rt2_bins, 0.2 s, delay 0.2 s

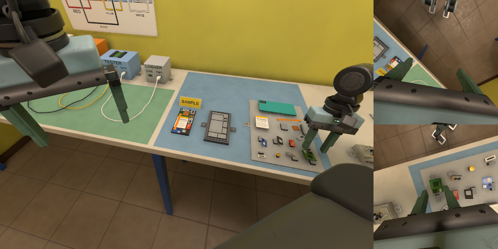R 314 -520 44, -16 13 -98, 64 77 0, 40. L 431 33 263, 0 0 -100, 0 100 0, 110. Base. Camera 191 -34 454, 64 -30 -71, -42 -91 0

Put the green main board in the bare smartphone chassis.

0 127 130 123 129 128 128 163 128 128 128 128 128 128 0 128 128 128
